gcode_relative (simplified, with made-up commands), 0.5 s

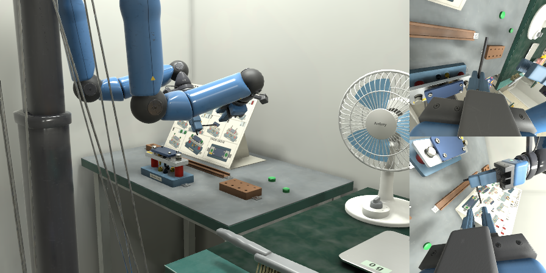R 440 -113 223, 21 79 -57, 15 55 82, 20. L 401 -27 172, -9 -57 -82, -3 -82 58, 4. Base. Camera -602 -1268 511, 62 75 -23, 77 -64 0

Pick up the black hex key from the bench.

T1 G91 G1 X-0.1 Y-1.3 Z1.8
T2 G91 G1 X-45.5 Y40.7 Z1.4 A15.5 B9.2 C55.2 S0.0
